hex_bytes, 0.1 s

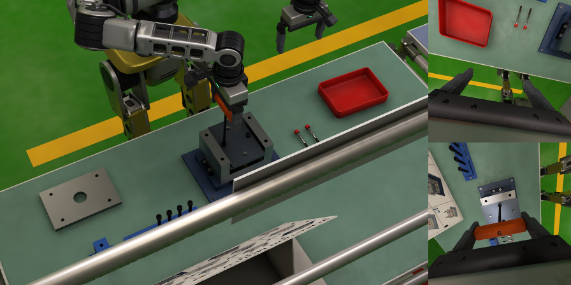R 50 1210 1006, 0 100 0, -45 0 89, 89. L 250 1243 1282, 0 100 0, -88 0 -47, 110. Base. Camera 2374, 2 80 60, 100 -2 0

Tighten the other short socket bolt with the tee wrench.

7FA8057FA8087FD54B472800800800800800800000800800800
